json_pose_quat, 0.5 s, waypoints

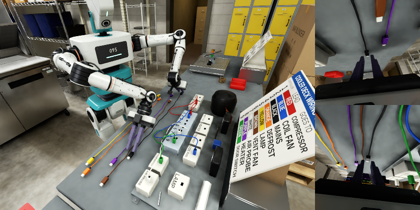R 533 -208 40, 22 -67 -71, 95 30 0, 23. L 355 398 41, -22 67 -70, -95 -31 1, 23. Base. Camera 971 -449 599, -60 58 -55, 71 71 -3
{"right": {"position": [0.533, -0.208, 0.040], "rotation": [0.310, 0.546, 0.746, -0.224], "gripper": 0.023}, "left": {"position": [0.355, 0.398, 0.041], "rotation": [0.223, -0.745, 0.545, 0.313], "gripper": 0.023}, "base": [0.000, 0.000, 0.000]}

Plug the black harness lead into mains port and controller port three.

{"right": {"position": [0.534, -0.214, 0.018], "rotation": [0.310, 0.545, 0.746, -0.223]}, "left": {"position": [0.353, 0.405, 0.018], "rotation": [0.221, -0.748, 0.542, 0.313]}}
